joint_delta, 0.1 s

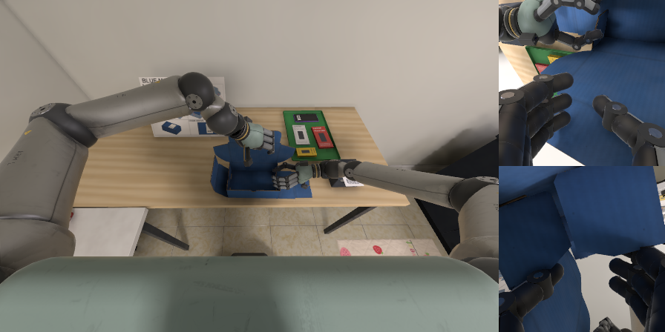R joints 56 54 -99 86 -6 48 -31, 491 -116 83, 3 97 -24, -97 9 25, 46, tips 0 -28 143, 23 38 146, 0 36 147, -23 36 147. L joints 80 30 -78 116 -66 -20 70, 510 -53 246, 32 -50 -80, 22 86 -45, 20, tips 0 20 145, 23 -18 146, 0 -18 147, -23 -18 147. Torso joints 783. Base. Head 0 56. Camera 121 -1 698, 56 0 -83, 0 -100 0

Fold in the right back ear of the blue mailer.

R487491498480504507501510t500491502i500498500m500500500r500500500 L501495490447522522456499t500499500m500500499r500501499 T499 B500500500
